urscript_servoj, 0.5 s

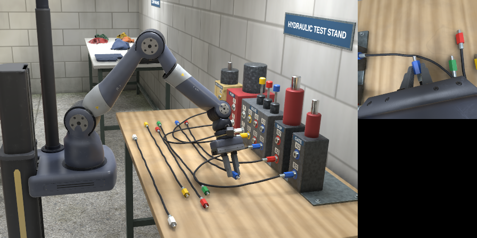R joints 14 47 82 -40 44 90, 562 -226 63, 12 -49 -87, -97 -23 0, 20. Torso joints 515. Base. Camera 50 -1508 694, 23 93 -30, 97 -23 2
servoj([0.2441, 0.8192, 1.4264, -0.6945, 0.7626, 1.5742])
rq_move(208)
set_torso([0.515])
set_base([0.000, 0.000, 0.0000])

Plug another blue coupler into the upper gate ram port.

servoj([0.3122, 0.6742, 1.4967, -0.5642, 0.6173, 1.0853])
rq_move(255)
